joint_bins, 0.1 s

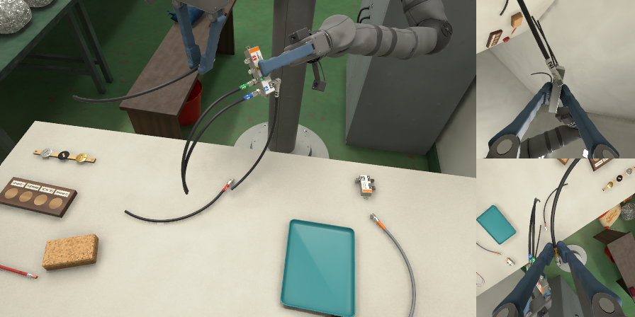R joints 97 12 -67 47 129 -145 -63, 693 -160 350, 8 -7 -99, -46 -89 2, 6. L joints 44 28 -57 110 -6 -29 28, 637 -49 303, 75 -65 12, 43 62 66, 16. Camera 1228 13 753, -61 -13 -78, -16 99 -4

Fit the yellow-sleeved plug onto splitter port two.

125 125 126 130 123 134 136 6 128 128 128 128 128 128 128 0
